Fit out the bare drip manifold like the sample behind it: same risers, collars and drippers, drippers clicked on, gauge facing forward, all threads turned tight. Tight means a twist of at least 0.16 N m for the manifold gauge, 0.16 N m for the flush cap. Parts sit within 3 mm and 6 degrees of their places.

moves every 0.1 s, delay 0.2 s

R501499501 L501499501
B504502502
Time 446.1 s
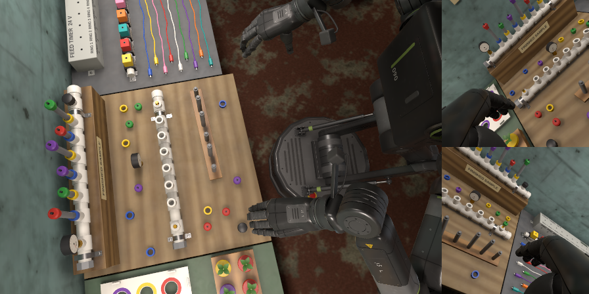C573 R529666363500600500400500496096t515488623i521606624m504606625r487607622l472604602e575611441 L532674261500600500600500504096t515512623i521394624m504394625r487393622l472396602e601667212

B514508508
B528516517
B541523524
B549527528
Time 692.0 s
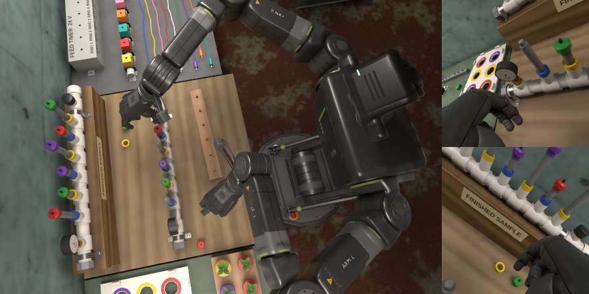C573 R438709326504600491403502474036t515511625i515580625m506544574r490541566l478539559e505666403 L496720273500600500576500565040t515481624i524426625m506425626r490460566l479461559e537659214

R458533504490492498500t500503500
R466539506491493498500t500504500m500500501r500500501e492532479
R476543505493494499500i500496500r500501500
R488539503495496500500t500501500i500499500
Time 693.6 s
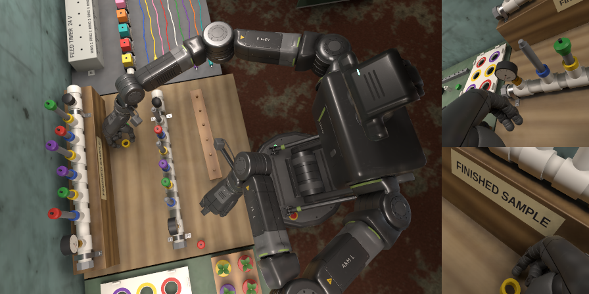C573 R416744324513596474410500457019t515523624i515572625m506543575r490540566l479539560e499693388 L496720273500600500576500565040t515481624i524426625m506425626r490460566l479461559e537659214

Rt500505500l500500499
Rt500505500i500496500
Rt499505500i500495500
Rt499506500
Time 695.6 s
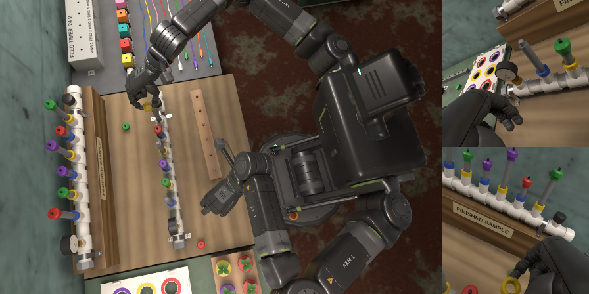C573 R446699339505595471402500482011t516529624i516565625m507544564r490541557l478542552e514668419 L496720273500600500576500565040t515481624i524426625m506425626r490460566l479461559e537659214

Rt500504499i500496499m500500501r499501500l501499501
Rm500500502r500500501
Rr500500502l501499502
R501499499m500499502
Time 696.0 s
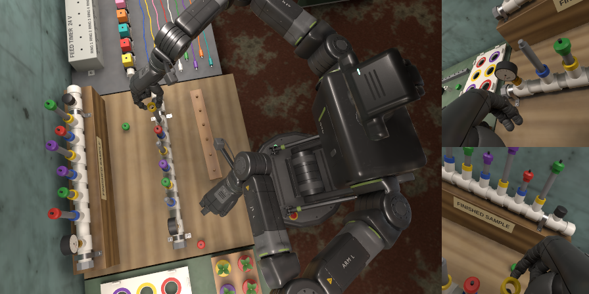C573 R447702340506595471402501482012t516528624i515566625m507545564r490542557l478541552e516670421 L496720273500600500576500566040t515481624i524426625m506425626r490460566l479461559e537659214

R502503499
R502508500
R502513500
R501515500
R502521499
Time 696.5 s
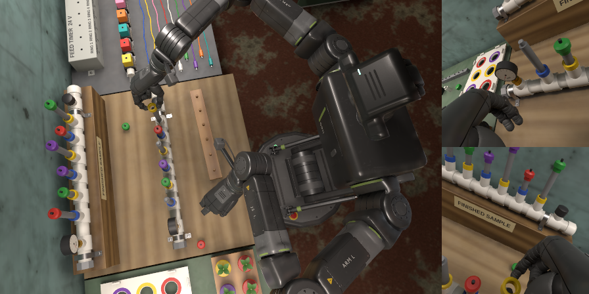C573 R447703340506595471402501482011t516528624i515566625m507544566r490542559l479541553e516670422 L496720273500600500576500565040t515481624i524426625m506425626r490460566l479461559e537659214

R502525499e500508502
R501529500e500508502
R501529500
R501529500
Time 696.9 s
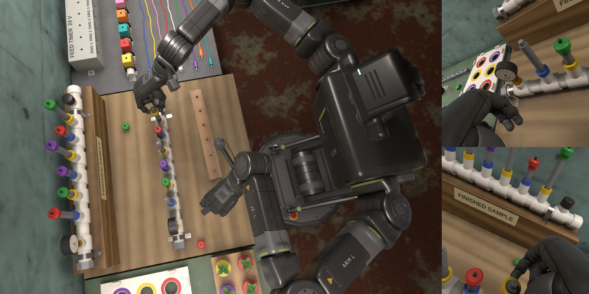C573 R448713340506595471402501482011t516528624i515566625m507544566r490542559l479541553e516674423 L496720273500600500576500565040t515481624i524426625m506425626r490460566l479461559e537659214

R502528499
R501521499
R501514499
R501506499
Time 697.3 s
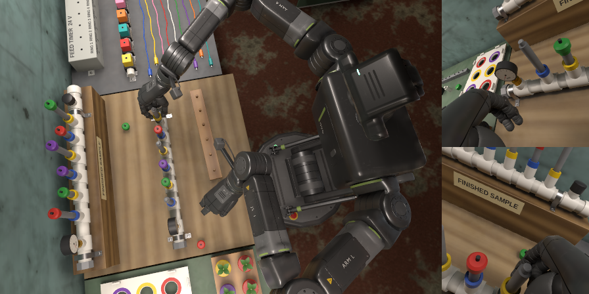C573 R448723340506595471402501482011t516528624i515566625m507544566r490542559l479541553e516677423 L496720273500600500576500565040t515481624i524426625m506425626r490460566l479461559e537659214

hold
hold
hold
R501499500t500502500i500497500
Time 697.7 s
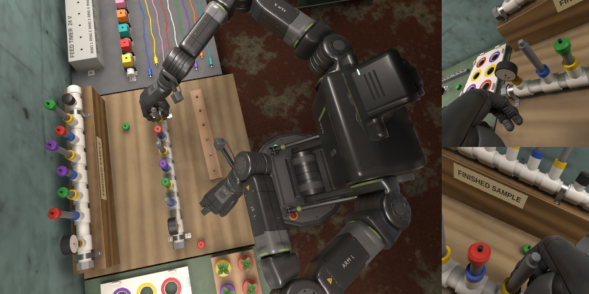C573 R448727340506595471402501482011t516528624i515566625m507544566r490542559l479541553e515679423 L496720273500600500576500565040t515481624i524426625m506425626r490460566l479461559e537659214

R501500500t500501500i500499500
Rt500499500i500501500
Rt500499500i500502500
R501499499t500498500i500502500
Rt500497500i500503500
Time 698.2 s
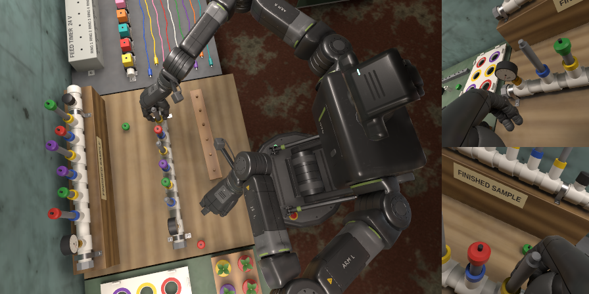C573 R448727340506595471402501482013t515527624i515567625m507544566r490542559l479541553e516679423 L496720273500600500576500565040t515481624i524426625m506425626r490460566l479461559e537659214

Rt500494500i500504500m500500502r500500502l500500502
R501496500i500504500m500500505r500498503l500499504
R501491502m500500506r500498504
R500487503m500500505r500498503l500499504
